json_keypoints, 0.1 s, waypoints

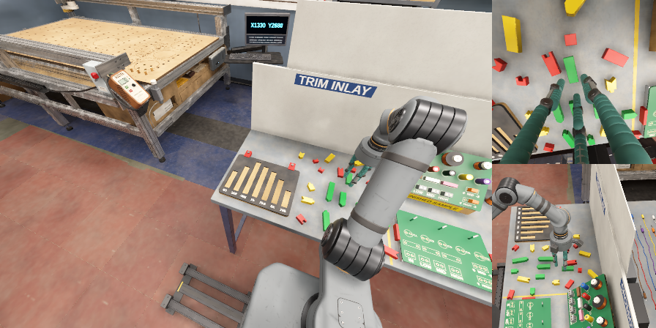R 596 -65 41, 0 0 -100, 45 -89 0, 40. Base. Camera 12 196 680, 60 23 -77, 35 -94 0
{"arm": {"points": [595.4, -65.3, 160.8, 582.2, -38.3, 40.8, 609.2, -92.1, 40.8]}, "base": [0.0, 0.0, 0.000]}

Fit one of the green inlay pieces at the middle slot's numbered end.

{"arm": {"points": [595.0, -65.0, 142.9, 581.2, -37.4, 23.1, 607.9, -91.4, 22.7]}, "base": [0.0, 0.6, 0.000]}
